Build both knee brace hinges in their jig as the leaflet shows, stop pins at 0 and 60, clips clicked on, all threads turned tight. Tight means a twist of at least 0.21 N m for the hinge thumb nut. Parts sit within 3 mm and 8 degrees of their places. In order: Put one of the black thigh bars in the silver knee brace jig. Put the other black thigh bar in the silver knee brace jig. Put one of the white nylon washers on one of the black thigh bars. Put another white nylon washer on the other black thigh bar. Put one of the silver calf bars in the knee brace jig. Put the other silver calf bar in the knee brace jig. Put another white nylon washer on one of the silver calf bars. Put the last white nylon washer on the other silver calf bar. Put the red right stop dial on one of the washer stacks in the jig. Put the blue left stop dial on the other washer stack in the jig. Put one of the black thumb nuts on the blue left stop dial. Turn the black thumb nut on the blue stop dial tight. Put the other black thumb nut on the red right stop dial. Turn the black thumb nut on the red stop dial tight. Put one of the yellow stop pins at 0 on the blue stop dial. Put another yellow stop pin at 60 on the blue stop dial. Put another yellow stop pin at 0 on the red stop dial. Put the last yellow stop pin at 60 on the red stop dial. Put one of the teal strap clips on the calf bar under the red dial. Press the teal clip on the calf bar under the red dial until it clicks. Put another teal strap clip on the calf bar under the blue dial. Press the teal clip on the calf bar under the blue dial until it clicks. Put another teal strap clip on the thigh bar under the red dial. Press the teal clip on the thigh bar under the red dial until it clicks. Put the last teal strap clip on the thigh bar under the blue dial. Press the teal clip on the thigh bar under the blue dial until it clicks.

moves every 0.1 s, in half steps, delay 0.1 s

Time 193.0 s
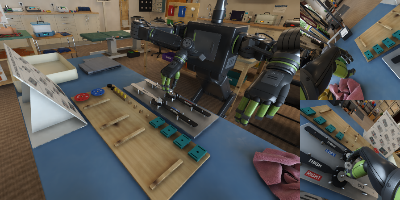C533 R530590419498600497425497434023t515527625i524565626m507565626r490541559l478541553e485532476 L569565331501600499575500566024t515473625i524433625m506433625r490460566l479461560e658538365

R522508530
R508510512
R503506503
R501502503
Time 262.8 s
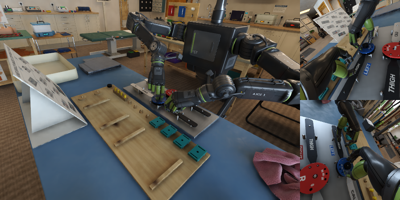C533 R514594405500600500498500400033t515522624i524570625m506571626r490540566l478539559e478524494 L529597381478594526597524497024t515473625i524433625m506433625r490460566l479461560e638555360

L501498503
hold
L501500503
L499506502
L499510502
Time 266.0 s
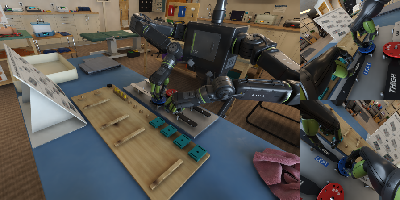C533 R514595405500600499426500433017t510532623i526562625m507565625r490541557l478542551e485526478 L529598381477594526597524497022t516471624i524433625m506433625r490460566l479461560e638556360

R497498501502528501500t512530487r500502499
R497498501502518501500 Lt492517502
R497498501500514500500 Lt492517501
R497498501500514500500t513530487i495486494
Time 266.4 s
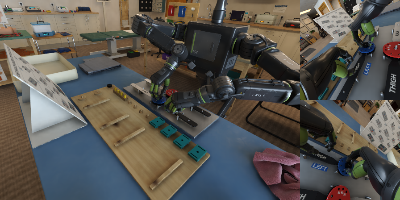C533 R514595405499600500415499448016t510532623i526562625m507565625r490543556l478542551e488526474 L529598381477594526597524497022t515471625i524433625m506433625r490460566l479461560e638556360

R497498501500514500500 Lt492518501
R499498502501514498500
R499498504501514498500t514531486 Lt492518501
R497498503500514500500
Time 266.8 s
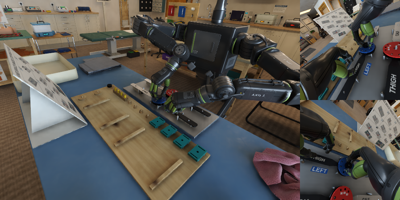C533 R514595405500600499410500457017t512531623i524562625m506565625r490543556l478542551e489526472 L529598381477594526597524497023t515471624i524433625m506433625r490460566l479461560e637556360

R499498502502514501500
R499498502502514501500 L504524501t492518501
R499498502500514500500
R499498502500512500500 Lt492518501
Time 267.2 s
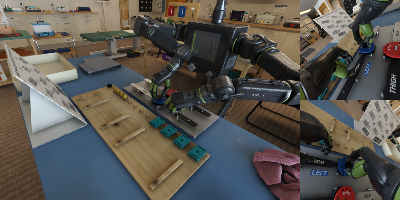C533 R514595405499600500406499465017t514531623i524563625m506565625r490543556l478542551e491527470 L529598381477594526597524497023t515472624i524433625m506433625r490460566l479461560e637556360

hold
hold
R499496504501502498500t508521493i498490497m499488496
R497496503501494498500t502505499i499498499m500497499
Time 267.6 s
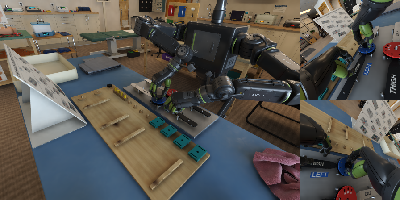C533 R514595405499600500405499469017t514531623i524563625m506565625r490543556l478542551e491527470 L529598381477594526597524497023t515472624i524433625m506433625r490460566l479461560e637556360

R497494501500456500500t500498500i500502500m500501500
R497494501500414500500t500497500i500504500m501504500
R497496501500394500500t500494500i500506500m500506500r500499501l500500501
R497498501500390500500t500494500i500506500r500497503l500499504
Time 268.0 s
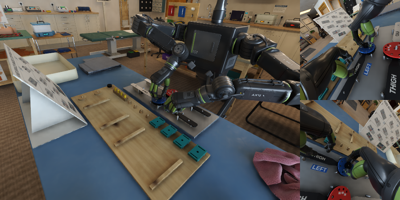C533 R514594405500600500426500433024t515527624i525566625m506568626r490543556l478542551e484525481 L529598381477594526597524497024t515472624i524433625m506433625r490460566l479461560e637556360

R500500500501398498500t500495500i499504500m500502500r500498506l500499503e467494571 Lt492518500
R500500500501408498500t501498500r500500505l501498505e480482555
R500498500498428499500r500500503l500500503
R501496498498462499500r500500502l500500503 Lt493517501
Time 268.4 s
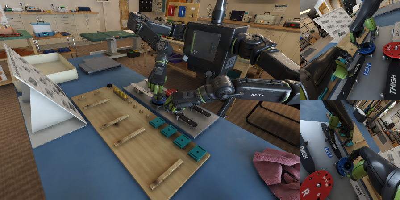C533 R514594406500600501487501401034t515522624i524571625m506571626r490541562l478540556e479523493 L528598381477594526597524497024t515473623i524433625m506433625r490460566l479461560e637556360

Rr500500502l500500502
Rr500500502 L506524500t493516502
Rr500500502
Rl501500501
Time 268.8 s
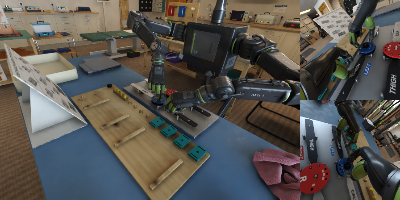C533 R514594405500600500497500400034t515522624i524571625m506571626r490541565l478540558e479523493 L529598381477594526597524497024t515472623i524433625m506433625r490460566l479461560e638556360

Rr500500502 Lt493516502
R501502498r500499501l500499501
Rl500499501 Lt494516502
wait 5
R497500501
R497502501t500505501i500496501m500493500
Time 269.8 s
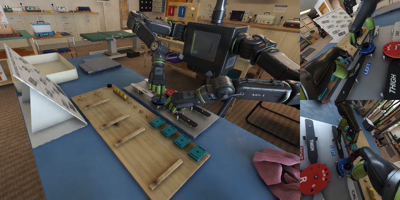C533 R514594405500600500497500400034t515522624i524571625m506571626r490540566l479539560e479523493 L529598381477594526597524497023t515472624i524433625m506433625r490460566l479461560e638556360

R497502501t500511501i500490501m500488500
Rt500511500i500489500m500494499
Rt500500499m500494499
Rt500508497i499496498m500495497l500500499
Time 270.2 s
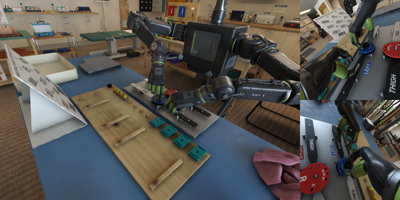C533 R514594405500600500497500400021t515527625i524563626m506564626r490540566l479539560e479523493 L529598381477594525597524497023t515472624i524433625m506433625r490460566l479461560e638556360

Rt502522493i498491497m499489496r500501498l501501498
Rt503534487i497486494m499485493r500500497l501500497
Rt504535486i497484494m499484493r500500497l501500497
R498498499500504500500m499483492r500500497l500500497
R498498499500522500500t502531488i498485495m499485493r500500497
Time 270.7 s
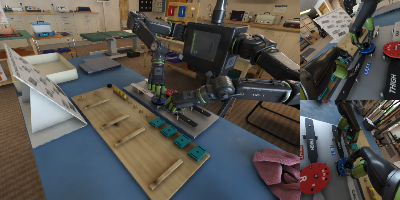C533 R514595405500600500497500400018t516529624i523563625m506562625r490540563l479539556e479523493 L529598381477594525597524497023t515472624i524433625m506433625r490460566l479461560e638556360

R498498499498542499500t501526491i499488496m500487495r500500497l500501498
R498498499498558499500t503529489i498486495m500485493r500500497l501501498
R497498501500564500500t506532487i498486495m499483492l500501498 Lt494517502
R497498501499562502500t508533487m498481491r500501497l500501498
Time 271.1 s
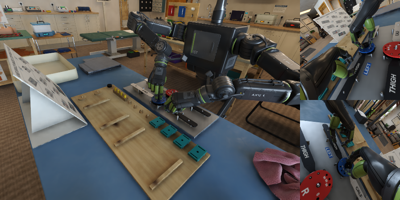C533 R514595405501600499465500406018t510529624i524561625m507564626r490540559l479540554e481524487 L529598381477594526597524497023t515471624i524433625m506433625r490460566l479461560e638556360

R497498501499554502500t511532487l500501498
R497498501500538500500t513530488
R497498501502524501500t515529489r499501499l500501499
R497498501502516501500t516527490i496489496m499482492
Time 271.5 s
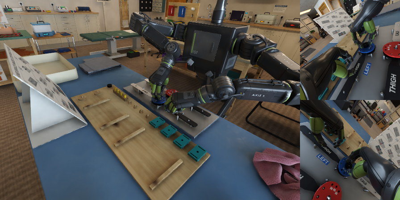C533 R514595405500600499436499423015t507531623i526559625m506564626r490541557l479541551e484524481 L529598381477594526597524497022t516471624i524433625m506433625r490460566l479461560e638556360

R497500501500498500500t517527490i496490496r499502499
Rt518527490 Lt493518502
hold
Lt493518501
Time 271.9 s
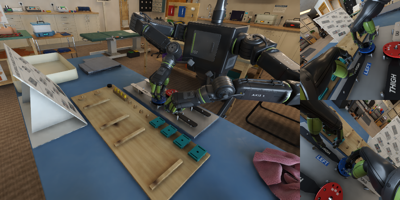C533 R514595405499600499436499423016t510531624i525560625m505564626r490543556l478542551e484524481 L529598381477594525597524497023t515471624i524433625m506433625r490460566l479461560e638556360

hold
R497500501501500498500t516526490m500483492 L504524501
R497500501501490498500t516524491i497490496m500484493 L504510501
R497500501500476500500t516523491i497491496m500485493 L504494501t493519501
R497498501500470500500t514522492i497492497m500486494 L503484503
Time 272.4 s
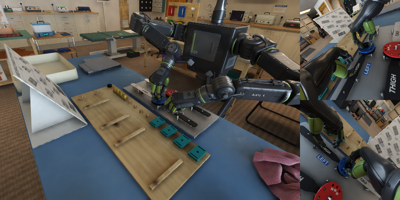C533 R514595405500600499440499420017t513530624i525560625m505563626r490543556l478542551e483524483 L529598381478594526597524497027t513475625i524433625m506433625r490460566l479461560e638556360

R499498502500470500500 L501480503t497510500
R499498502500474500500t509521493m501488495 L499478502t502498500
R501498503500482500500m501489495 L501478503t505487500
R501498503498490499500t506520493 L501484503t505485499
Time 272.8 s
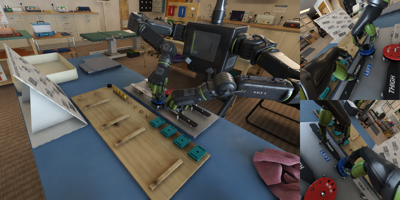C533 R514595405499600500458499409017t519529624i524561625m506562625r490543556l478542551e481524487 L529594381478594526597523497038t510487625i524433625m506433625r490460566l479461560e638555359

Lt504489499
Rt504520494i497491497
Rt503519494
hold
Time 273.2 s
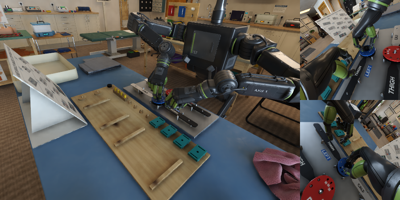C533 R514595405500600499461499408018t518529624i524562625m505562625r490543556l478542551e480524488 L529593381478594526597523497025t515473624i524433625m506433625r490460566l479461560e638554359

Rm500490496
hold
hold
Rt502519494m500489495
hold
R502498505
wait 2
L500498504
Rt501519494i498492497
hold
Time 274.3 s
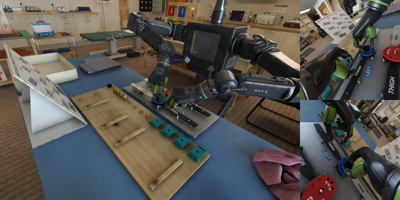C533 R514595405500600499461499408018t517529624i524562625m505563625r490543556l478542551e480524488 L529593381478594526597523497025t515473624i524433625m506433625r490460566l479461560e638554359

hold
Rt500509498i499496499m501494498
Rt501500500i500499500m500499500
Rt500498500i500502500m500502500
Rt500496500i500504500m500504500
Rt500494500i500508500m500507500r500499502l500499501
Rt499495500i499508500m501507499r501497503l501498505
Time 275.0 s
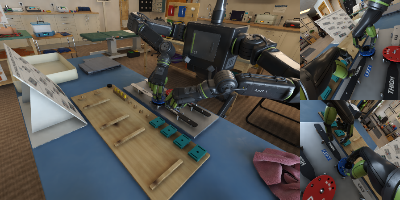C533 R514595405500600499461499408027t517525624i524567625m505568626r490542556l478542551e480524488 L529593381478594526597523497025t515473624i524433625m506433625r490460566l479461560e638554359

Rt498498500i500504500m501504499r500498506l500499503
Rm501501500r500499504l501499505
Rl500499504
Rm500499500r500500502
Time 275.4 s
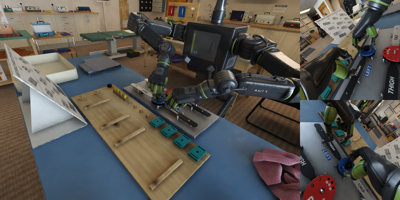C533 R514595405500600499461499408033t515523624i524571625m506572625r490540562l479540557e480524488 L529593381478594526597523497025t515473624i524433625m506433625r490460566l479461560e638554359

Rr500500502l500499502
Rr500500502
Rr500500502l501500501
R499490502t500497500i500503500m500503500r500500502 L501492503499496497500
R499476502r500500502 L502480501496486494500
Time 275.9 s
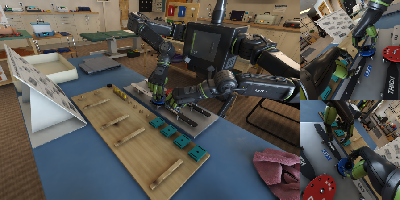C533 R514594405500600499461499408034t515522624i524572625m506572625r490540565l479539559e480524488 L529593381478594526597523498025t515473624i524433625m506433625r490460566l479461560e638554359

R485470511500504500500m500503500 L507466494495478491500
R459478527502510501500 L515454484495476491500
R433488542500514500500t500499500i500501500m500501500 L526450472494478489500
R416494553500514500500 L539452457494478489500
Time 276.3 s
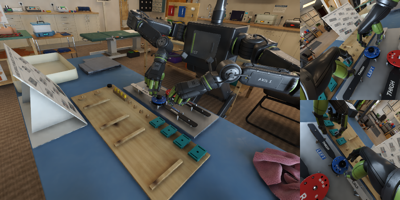C533 R506590410500600499455499411039t515520624i524574625m506574625r490540566l479539559e478522496 L533584377481596518598516514025t515473624i524433625m506433625r490460566l479461560e640549359

R407496555500514500500t500499500 L545456447496478490500
R404496556502514501500e486496578 L550464440496478490500
R405498554502516501500 L552470439495478491500
R405498554500516500500 L552472439495478491500
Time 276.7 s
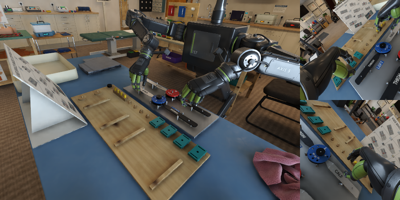C533 R486590422499600500445500416040t515519624i524575625m506575625r490540566l479539559e475522513 L543577363485598512595511530025t515473624i524433625m506433625r490460566l479461560e648544361

R406498557500514500500 L551474437494478489500
R405498559500514500500 L551474437494476489500
R404498556500516500500 L552474439496476490500
R405498554502516501500 L552474439496478490500
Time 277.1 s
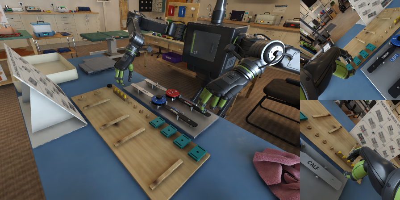C533 R465590434500600500436500423040t515519624i524575625m506575625r490540566l479539559e474525528 L554571349491599506589505546025t515473624i524433625m506433625r490460566l479461560e655542363

R409502554502514501500e505504541 L551474438494478489500
R413510551500514500500 L548474440493478491500
R429520543500516500500 L542478448495478491500e510488502
R453534531500516500500 L535482460496478490500e500490500
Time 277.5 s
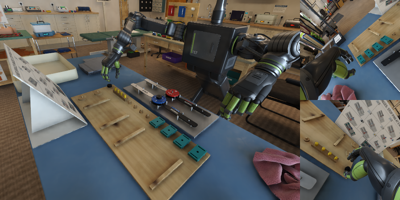C533 R447592445500600501428501430040t515519624i524575625m506575625r490540566l479539559e475527536 L565566336497600502580501560025t515473624i524433625m506433625r490460566l479461560e658540364

R474534517499512502500 L525488471495482491500e496494500
R491526507 L515492484
R499510502 L507494492
hold
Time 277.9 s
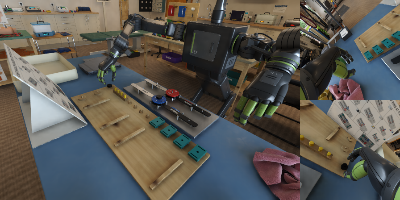C533 R443598447500600501425500434040t515519624i524575625m506575625r490540566l479539559e475529536 L569565331501600499575500566025t515473624i524433625m506433625r490460566l479461560e658539364

hold
hold
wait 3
R502508501
R502516501501500498500
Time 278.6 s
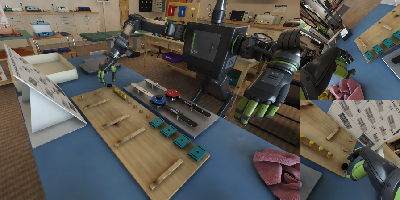C533 R443598447499600500425500434040t515519624i524575625m506575625r490540566l479539559e475529536 L569565331501600499575500566025t515473624i524433625m506433625r490460566l479461560e658539364

R502520501
R502520501
R504516501
R501510503
